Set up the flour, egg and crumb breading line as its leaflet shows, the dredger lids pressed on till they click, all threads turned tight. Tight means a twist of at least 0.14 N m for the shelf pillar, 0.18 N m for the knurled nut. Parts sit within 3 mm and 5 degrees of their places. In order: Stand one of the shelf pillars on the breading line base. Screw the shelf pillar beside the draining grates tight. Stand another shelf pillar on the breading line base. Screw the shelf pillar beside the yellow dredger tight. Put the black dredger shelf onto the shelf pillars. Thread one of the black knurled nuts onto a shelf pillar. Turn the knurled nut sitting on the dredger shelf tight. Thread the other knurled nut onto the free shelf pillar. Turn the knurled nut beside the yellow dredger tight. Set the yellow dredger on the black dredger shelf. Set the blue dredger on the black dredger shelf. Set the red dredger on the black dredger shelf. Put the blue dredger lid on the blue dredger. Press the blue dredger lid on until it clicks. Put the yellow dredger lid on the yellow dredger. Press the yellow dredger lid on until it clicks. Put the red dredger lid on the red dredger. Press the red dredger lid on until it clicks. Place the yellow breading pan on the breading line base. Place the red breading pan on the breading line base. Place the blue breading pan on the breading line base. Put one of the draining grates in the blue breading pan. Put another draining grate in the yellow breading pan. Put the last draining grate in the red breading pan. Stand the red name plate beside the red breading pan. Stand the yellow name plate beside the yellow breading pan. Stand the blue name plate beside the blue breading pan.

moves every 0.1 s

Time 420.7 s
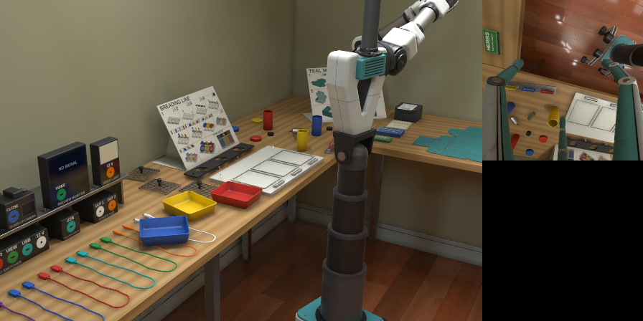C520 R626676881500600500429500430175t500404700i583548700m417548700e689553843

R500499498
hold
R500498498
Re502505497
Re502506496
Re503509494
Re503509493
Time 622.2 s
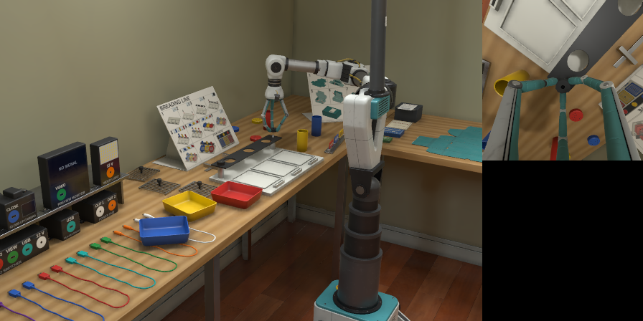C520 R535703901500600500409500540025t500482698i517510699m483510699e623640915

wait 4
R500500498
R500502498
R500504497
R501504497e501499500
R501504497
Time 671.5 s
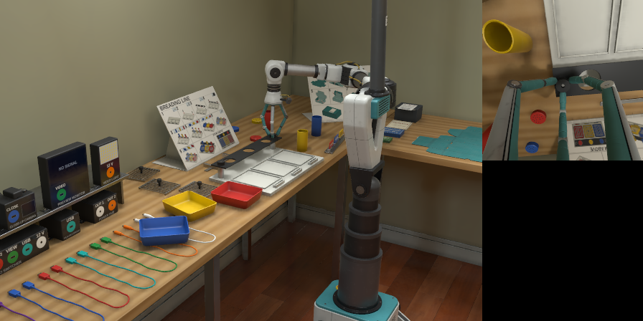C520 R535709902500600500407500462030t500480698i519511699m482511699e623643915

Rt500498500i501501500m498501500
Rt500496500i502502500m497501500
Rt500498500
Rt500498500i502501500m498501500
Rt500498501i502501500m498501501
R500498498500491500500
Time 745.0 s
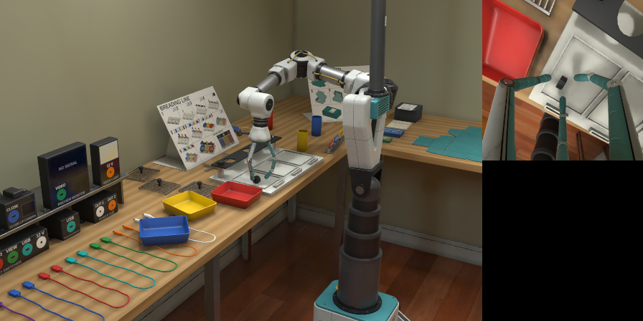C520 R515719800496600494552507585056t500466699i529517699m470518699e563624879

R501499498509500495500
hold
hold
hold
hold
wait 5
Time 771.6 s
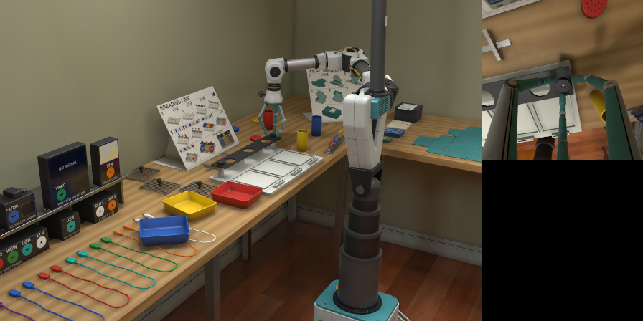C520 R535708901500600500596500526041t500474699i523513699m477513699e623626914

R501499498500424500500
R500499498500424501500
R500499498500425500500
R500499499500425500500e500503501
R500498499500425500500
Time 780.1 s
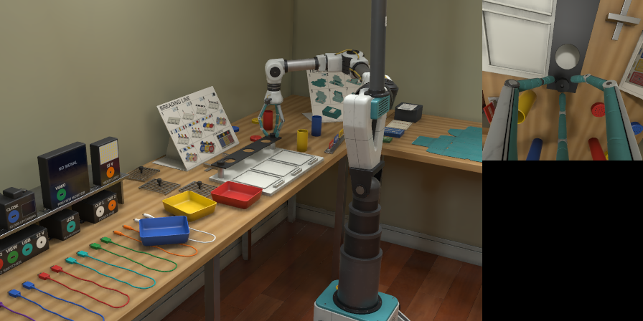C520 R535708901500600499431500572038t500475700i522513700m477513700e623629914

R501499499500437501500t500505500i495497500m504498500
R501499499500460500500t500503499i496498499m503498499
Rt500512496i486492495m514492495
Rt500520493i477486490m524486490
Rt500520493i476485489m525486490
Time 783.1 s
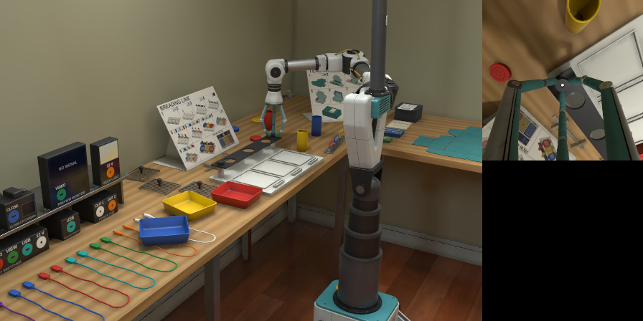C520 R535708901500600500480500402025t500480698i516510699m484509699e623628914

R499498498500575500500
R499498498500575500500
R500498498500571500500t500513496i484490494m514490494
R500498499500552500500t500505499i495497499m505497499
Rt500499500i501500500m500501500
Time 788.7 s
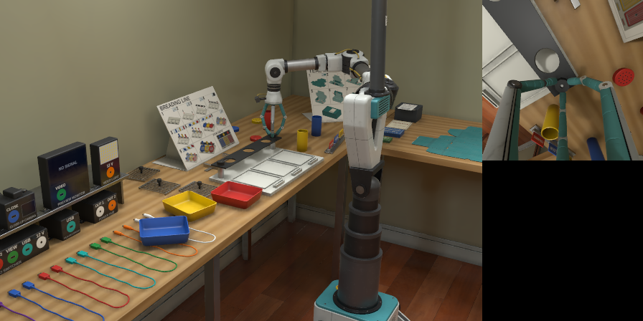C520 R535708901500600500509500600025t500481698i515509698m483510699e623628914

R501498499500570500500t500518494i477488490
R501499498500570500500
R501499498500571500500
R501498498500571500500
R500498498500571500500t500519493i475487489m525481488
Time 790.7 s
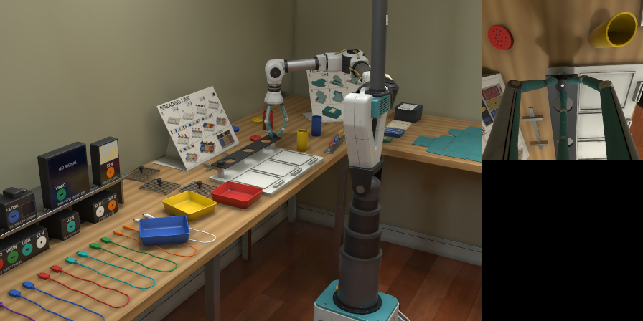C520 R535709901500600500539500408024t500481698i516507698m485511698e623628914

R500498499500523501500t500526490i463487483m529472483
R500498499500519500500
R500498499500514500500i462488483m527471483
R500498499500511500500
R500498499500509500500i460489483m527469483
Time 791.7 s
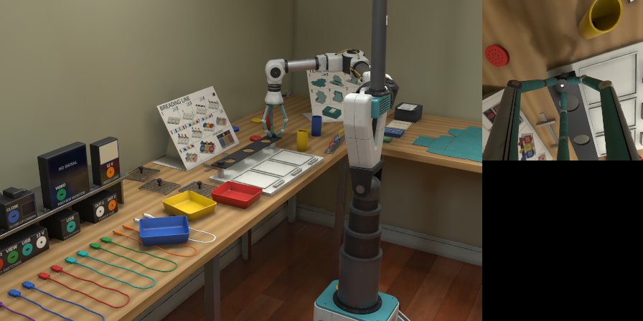C520 R535709901500600499517499402024t500481698i516507698m485512698e623628914

hold
Rt500523492i466490485m525471485
Rt500510497i485497495m511488495
Rt500499500i500500501m499500500
Rt500499500i500501500m499500500
Rt500498500i500501500m498500500
Rt500498500i501501499m498500500
Rt500497500i501502500m497500500
Rt500499500
Ri500501500m499500500
R501498498i502502500m498500500
Rt500498501i503502501m497500501
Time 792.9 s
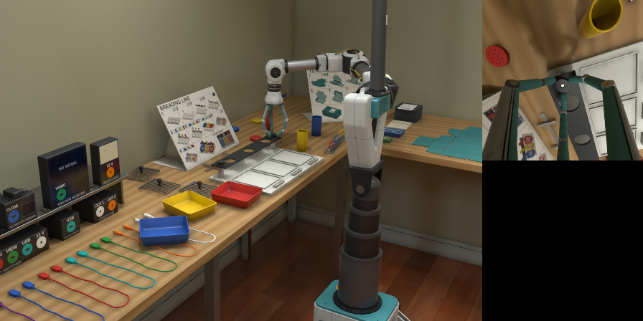C520 R535709901500600499517499401034t500477698i521511699m480514699e623628914

Ri503503501
Rt500497501
Rm499500500
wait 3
R501500499
hold
hold
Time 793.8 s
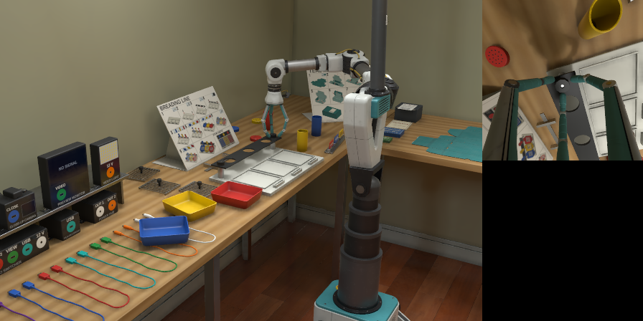C520 R535709901500600499517499401039t500474699i523513700m478514699e623628914

hold
R500486498
R503473499
R516464502
R534465505t500497500i503502500m497501500
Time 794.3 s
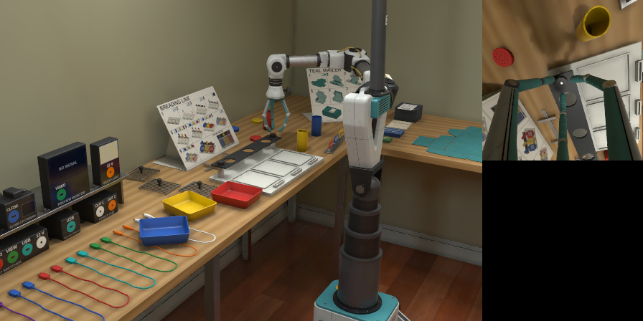C520 R537702902500600499517499401039t500474699i523513700m478514699e625626914

R553477509t500491500i508505500m492504500
R565489512t500486500i512507500m488506500
R567499513
R561501511501500500500t500495500
R548501508m498501500
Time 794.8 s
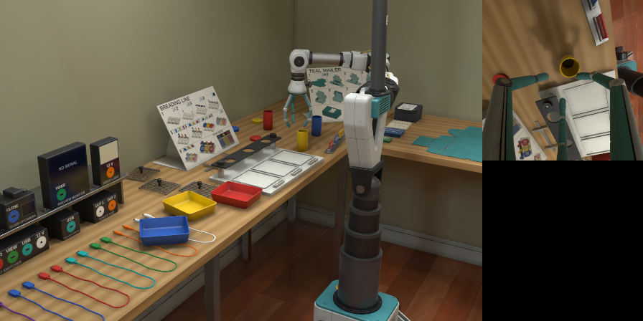C520 R563698907499600500517500401067t500460699i535520700m466520699e650629914

R534501505
R519500502
hold
hold
hold
hold
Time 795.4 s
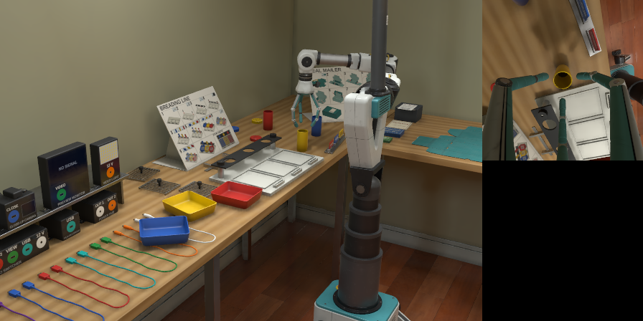C520 R570698909500600500517500401068t500460699i535520700m465520699e659632913

hold
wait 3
R500508498
R500517498
R500524498e502504499
R500525498e502504500
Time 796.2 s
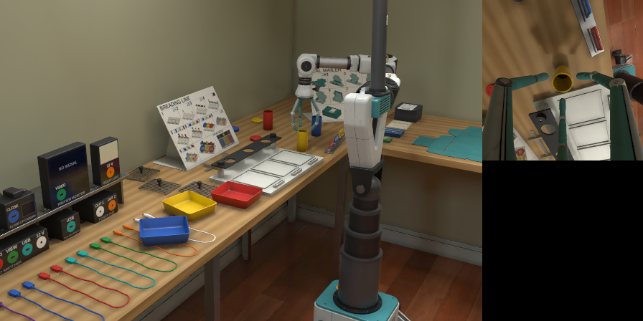C520 R570703908500600500517500401068t500460699i535520700m465520699e658633913

R500522498500500500500e502504501
R501519498e502505501
R501511499e502503500
R500504499
hold
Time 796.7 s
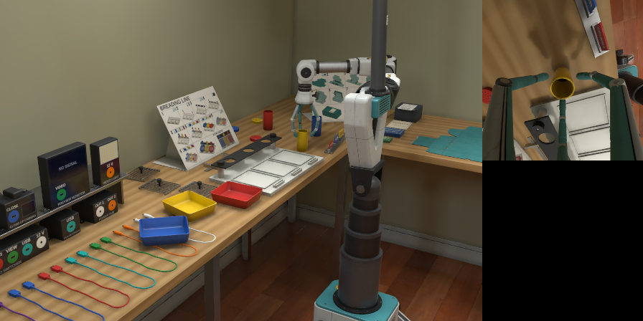C520 R570710908500600500517500401068t500460699i535520700m465520699e658633913

Rt500502500i497499500m502499500
Rt500508500i493496500m507496500
Rt500512500i490494500m510494500
Rt500508499i490494498m510494498
Rt500501500i499499500m501500500
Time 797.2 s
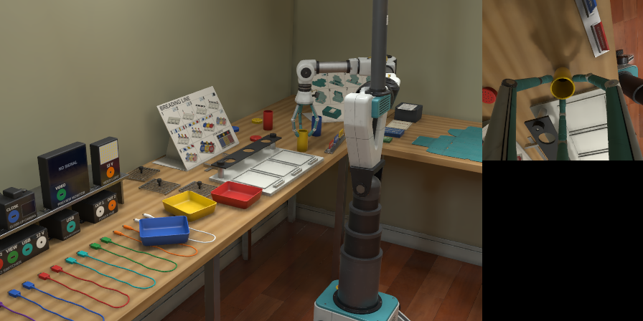C520 R570710908500600500517500401048t500470699i526515699m474515699e658633913

Rt500503499i496498499m504498499
Rt500513498i485492497m514492497
Rt500523494i472484491m528484491
Rt500527492i466480487m534480487
Rt500522493i471483489m529483489
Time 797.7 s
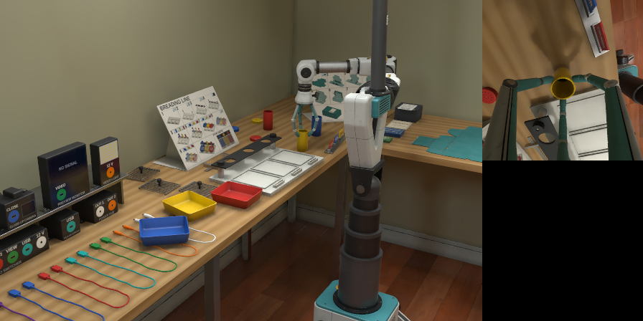C520 R570710908500600500517500401043t500473698i525514699m476515699e658633913

Rt500517495i475486491m524485492
Rt500514496i479488493m520487493
Rt500513497i480489494m518488494
Rt500513497i481490494
Rt500512497m517489495
R500491498i482490494
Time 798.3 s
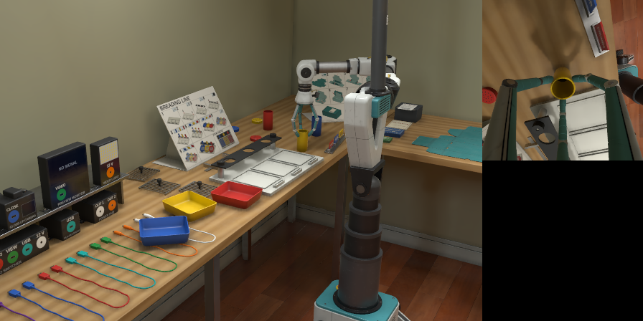C520 R570710908500600500517500401044t500472698i525514699m475515699e658633913

R500477498
R498459496
R494445493
R484440486
R471443476e467475503
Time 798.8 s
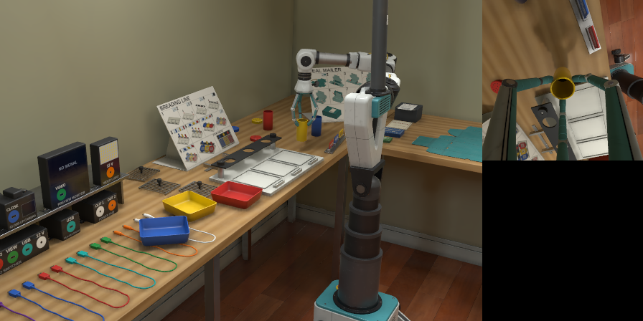C520 R568695907500600500517500401044t500472698i525514699m475514699e656630913

R458455465
R446470456t500513497i481490494m519490494
R440484450
R436493447499500500500
R435497446e429485491
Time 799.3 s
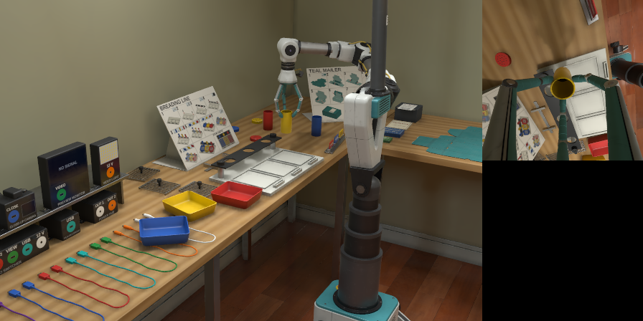C520 R546682890500600500517500401044t500472698i525514699m475515699e631619913

R434498446e428487486
R435499446e428489481
R435499446499500500500e429490476
R438501448
R443504453
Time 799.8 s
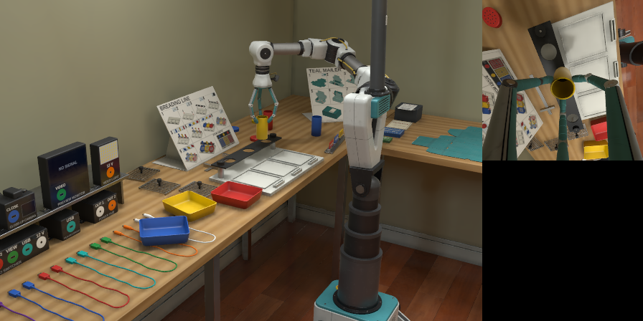C520 R519682868501600499517499401044t500472698i525514699m475515699e599613904

R456510463
R473516477
R488516489t500512497m518489494
R498511496
hold
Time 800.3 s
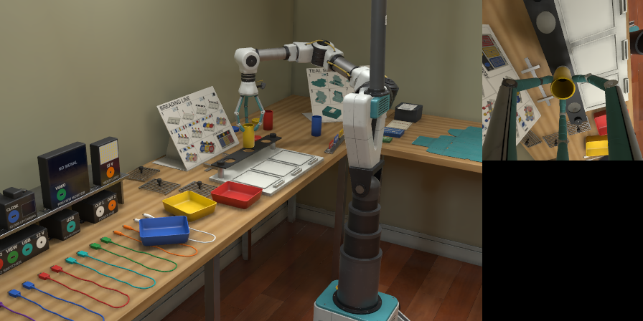C520 R507688858501600499517499401044t500472698i525514699m475515699e586615898

R501500499500500501500
hold
hold
hold
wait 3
R501501497
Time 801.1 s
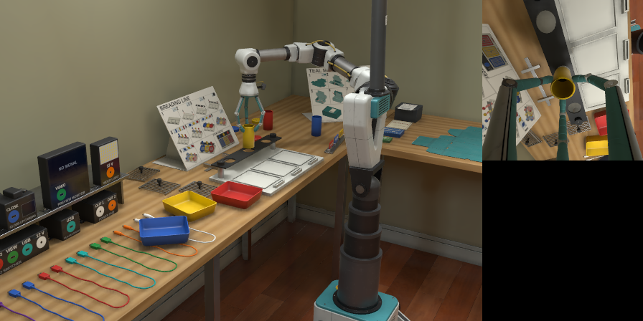C520 R507688858500600499517499401044t500472698i525514699m475515699e587616899

R502503496
R502505496
R501506497
R501507498
R501509499
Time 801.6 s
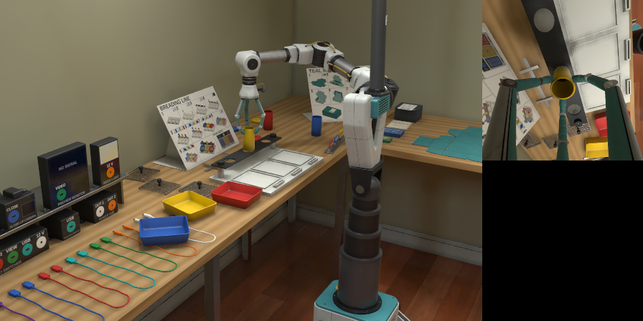C520 R507691857500600499517499401044t500472698i525514699m475515699e587617899

R501512499
R500515499
R500519498
R500523498
R501524498
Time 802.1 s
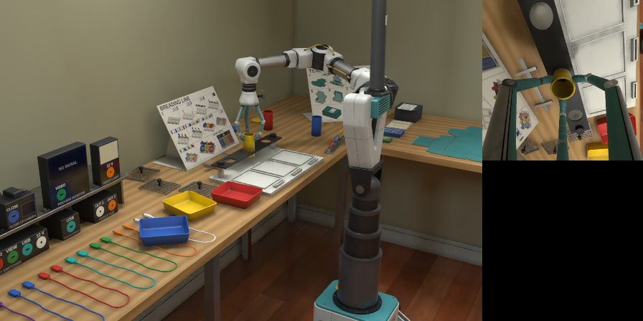C520 R507699857500600499517499401044t500472698i525514699m475515699e586620899

R501522499
R500517499
R501513499
R500508499
R500503498
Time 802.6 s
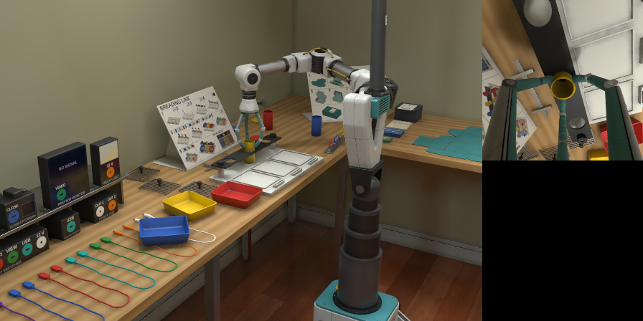C520 R507706858500600499517499401044t500472698i525514699m475515699e586624900

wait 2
Rt500506499i490495498m510495498
Rt500501500i500500501m500500501
Rt500499500i501501500m499500500
Rt500498500i501501500m499501500
Rt500498500i501501499m498501499
Rt500498500i502501500m498501500
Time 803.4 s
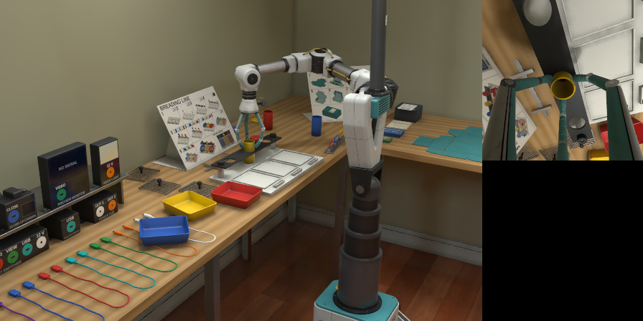C520 R507706858500600499517499401049t500469699i527516699m473516699e585624900

Rt500493500i506503500m494503500
Ri506503500
Rt500495501
Rm498501500
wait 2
R501485499
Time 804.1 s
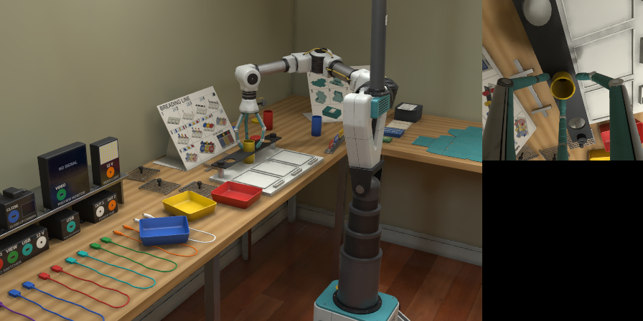C520 R507706857500600499517499401064t500462700i533519699m467519699e585624900

R502471501
R511460512
R523461526t500498500i502501500m498501500e532484514
R537474543e550490523
R546487555
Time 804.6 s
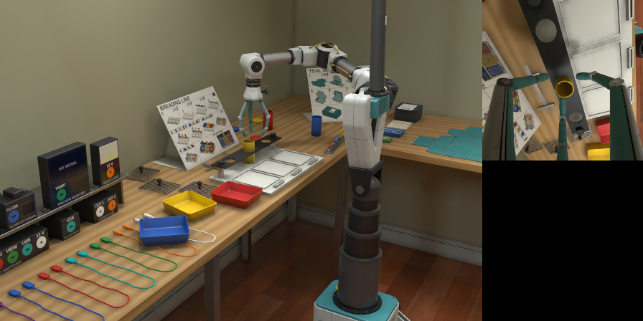C520 R513693865500600499517499401066t500460700i534520699m466520699e594618903

R551498562
R553502564
R553503564
R553502563
R552502562e563511510
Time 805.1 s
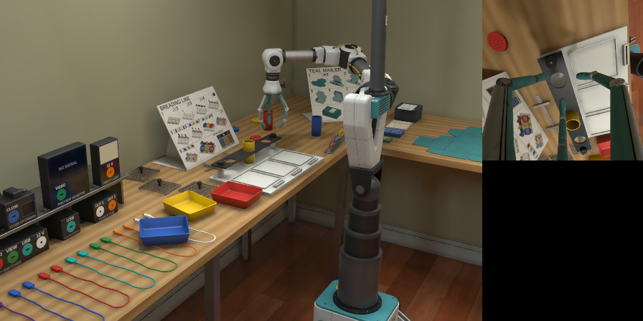C520 R532694889500600498517498401067t500460700i535520699m465520699e622623913

R552502562e560510506
R552502562501500500500
R553502563
R553502563
R553502563
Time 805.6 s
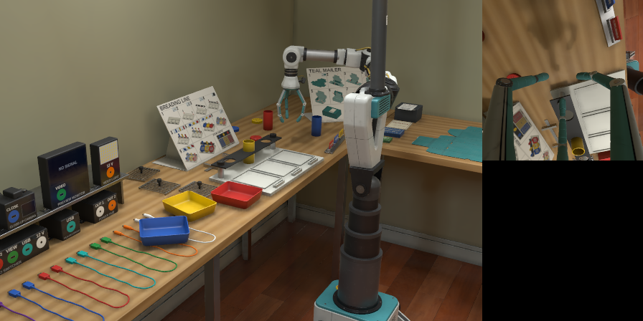C520 R556695919499600498517498401067t500460700i535520699m465520699e646628915

R553502563
R553502563
R552502563502500499500
R552502562e524506493
R549502559e519503495
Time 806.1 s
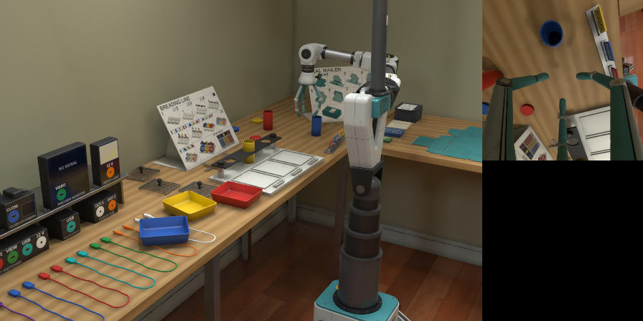C520 R576697944500600499517499401067t500460700i535520699m465520699e660632913

R545501553
R535500541
R525500529
R514499516
hold
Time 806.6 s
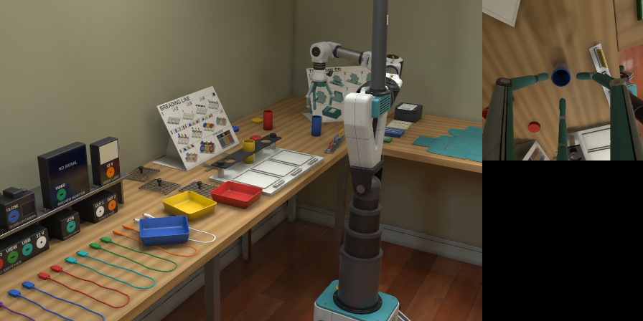C520 R592698964500600499517499401067t500460700i535520699m465520699e664633911

hold
hold
hold
hold
hold
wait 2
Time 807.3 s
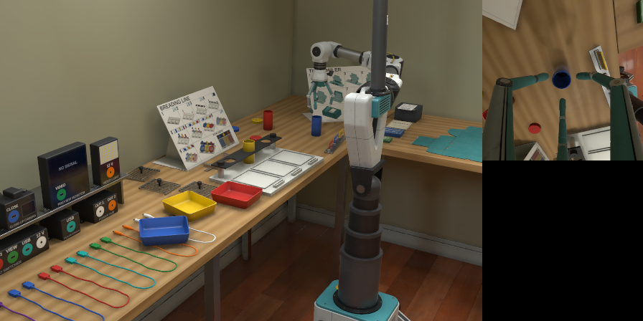C520 R593698965500600500517500401067t500460700i535520699m465520699e665633911

R499508499
R499517500
R499524500
R499525499
R499523498
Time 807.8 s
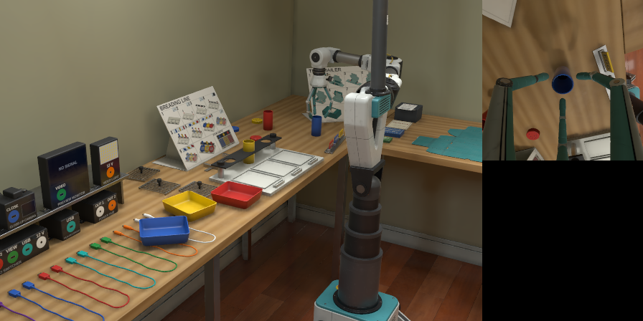C520 R592706965500600500517500401067t500460700i535520699m465520699e664635912

R500519498
R501512498
hold
hold
Rt500503500i498499500m502499500
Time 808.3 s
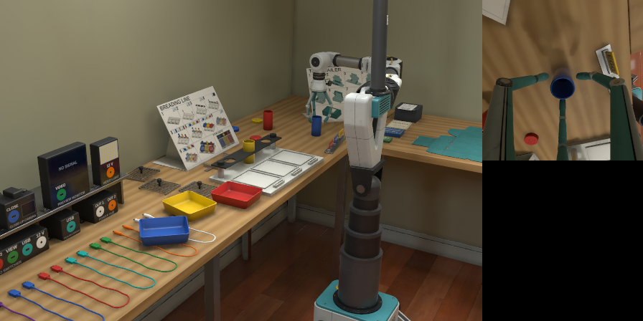C520 R592710965500600500517500401067t500460700i535520699m465520699e664636912

Rt500508500i493496500m507496500
Rt500502500i499500500m501500500
Rt500509498i488494498m511493498
Rt500503500i498499500m501499500
Rt500504501i497498501m503498501
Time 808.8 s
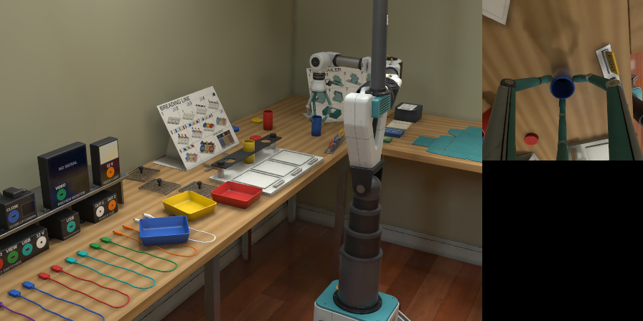C520 R592710965500600500517500401048t500469699i526515698m474515698e664636912

Rt500501500i497498500m503499500
Rt500516496i479488494m521488494
Rt500528491i465480487m535480487
Ri466481487m534481487
Rt500522493i471483489m529483489
Rt500519495i475485491m525485491
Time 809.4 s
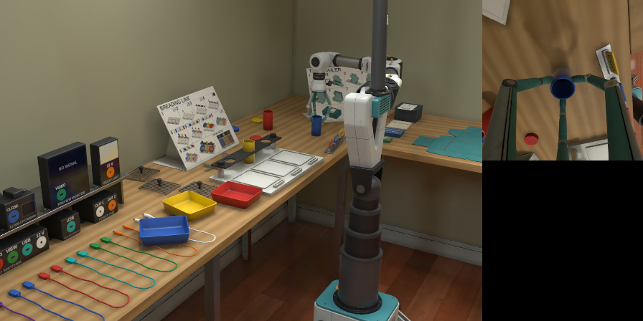C520 R592710965500600500517500401043t500473698i524514699m476514699e664636912

Rt500516496i477487493m522486493
Rt500515496i478488493m521487493
Rt500514497i479488494m520487494
Ri480489494m519488494
Rt500513497i481489494
R500490498m518489494
R500476498i482490495m518489495
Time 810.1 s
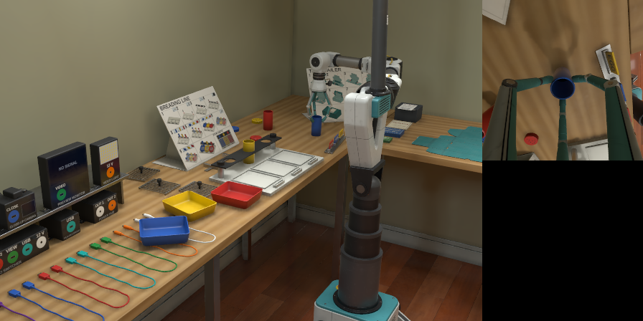C520 R592710965500600500517500401043t500472698i524514699m476514699e664636912

R499458497t500512498
R497444494
R491437487500501500500
R484435478500502500500i483491495m517491495e489483501
R475442465500502500500t500511498i485492496m515491496e486481502
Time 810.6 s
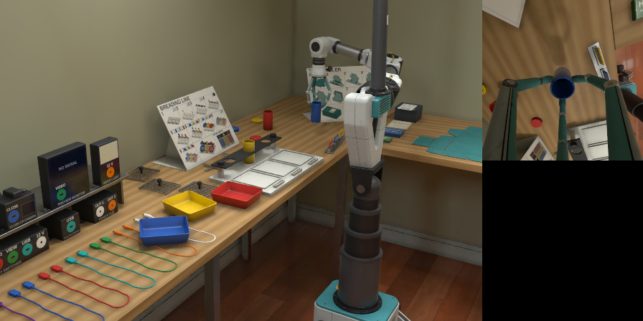C520 R590689962500600500516500401044t500472699i524514699m475514699e663631912

R466453453500502500500t500510498i486492496m514492496
R458468443500503500500
R452481436499503500500t500509498i487493497m513493497
R449491432499504500500i488493497m512493497
R448497430499504500500
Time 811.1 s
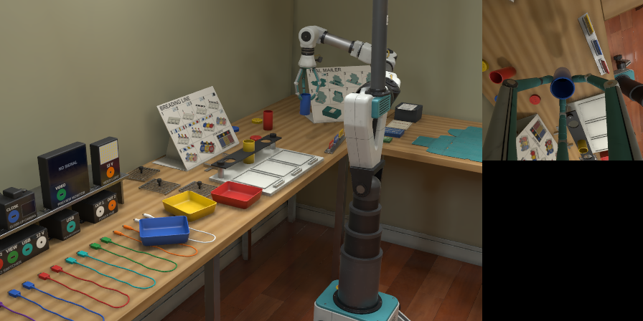C520 R573676940500600500512500401044t500471699i524514699m475514699e655626913

R448498430499504500500t500508498i488494497e468487503
R449499430499503500500e464486502
R449498431499503500500
R449498430499504500500
R448498431499504500500
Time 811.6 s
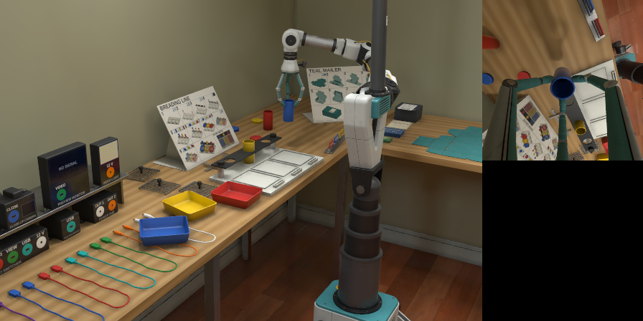C520 R553676914500600500507500400044t500471699i524514699m475514699e638619914

R448499430499504501500t500509498i487493496
R448499430499503501500e445486491
R449499430499504501500e443488488
R449498431e439487483
R449498431499504500500e437490479
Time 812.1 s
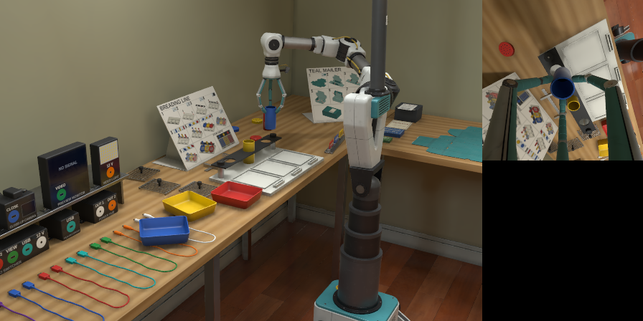C520 R529676882500600499501499400044t500472699i524514699m475514699e613613909

R448498431499504500500e438490475
R448499430499504501500
R448499430500504501500
R449499430500503501500
R449498431500504501500
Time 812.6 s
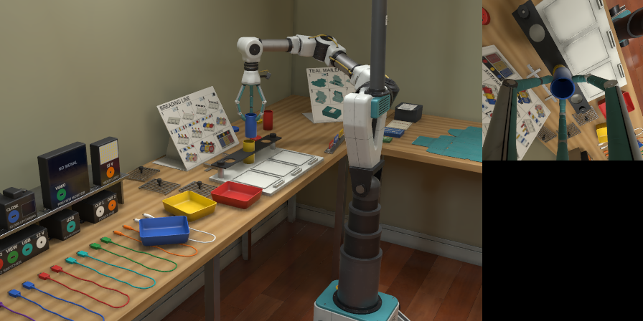C520 R507676853501600499496499400044t500472699i524514699m475514699e585609895

R449499431499504501500
R453507436
R460520445500503501500
R472530461500502501500
R485533478
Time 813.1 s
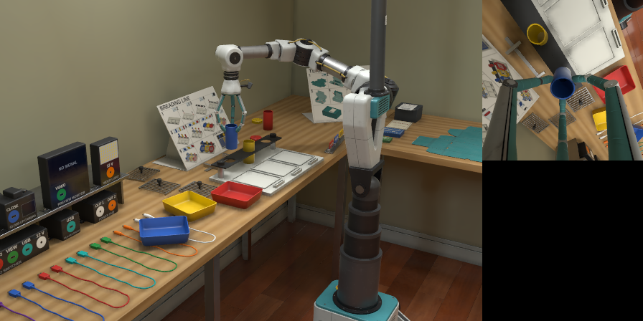C520 R488681828500600498491498400044t500472699i524514699m475514699e564611877

R495526492
R500515498
hold
hold
hold
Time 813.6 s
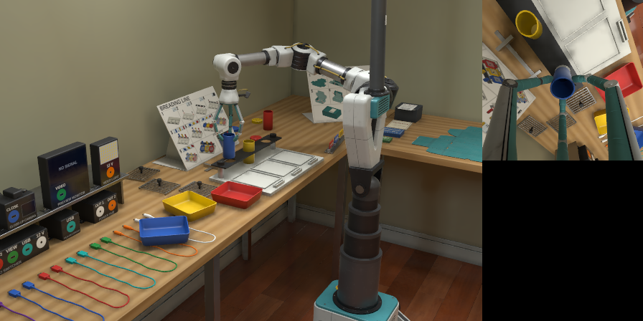C520 R487688827499600498491498400044t500472699i524514699m475514699e563615876

hold
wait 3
Ri488492496m513493496
hold
hold
R501501498
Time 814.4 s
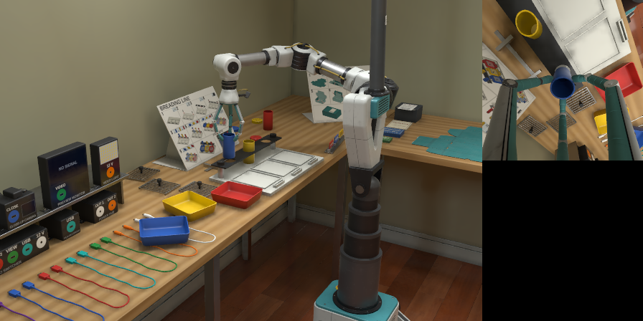C520 R487688827499600498491498400044t500471699i525514699m476514699e562615876

R502503497501500500500t500510498i485493496m514492496
R502506497m514491496
R502507497
R501509498i486492496
R501510499
